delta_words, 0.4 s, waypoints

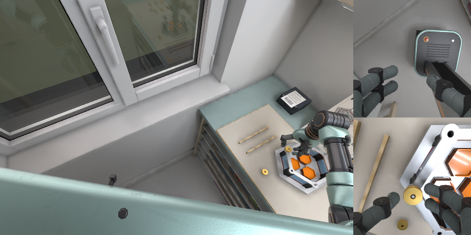R 509 719 273, 0 100 0, 83 0 -56, 33, tips 0 -25 145, 12 24 146, -12 25 147. L -226 719 48, 0 100 0, 99 0 -15, 38, tips 0 28 146, 12 -27 147, -12 -27 147. Base. Camera 826, 0 86 52, 100 0 0

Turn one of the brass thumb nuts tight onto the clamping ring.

R left 1 up 1 near 2 ccw 52 open 1t500499500i500500500m500500500 L right 0t500500500i500500500m500500500 B500500500
